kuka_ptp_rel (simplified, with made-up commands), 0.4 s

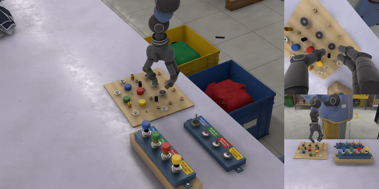R joints 13 124 -31 119 -60 22 23, 432 -711 983, 0 2 -100, 2 100 2, 36, tips 0 -30 176, 15 29 178, -15 29 178. Torso joints 626. Base. Camera 1848 -163 2124, -71 -32 -62, -38 92 -4

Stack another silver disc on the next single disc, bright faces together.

PTP_REL {A1 0.04, A2 -0.76, A3 -0.82, A4 0.24, A5 0.56, A6 -1.33, A7 0.31}
GRIP(36.2)
SET_base({forward 0.0, left 0.0, turn_left -0.05})
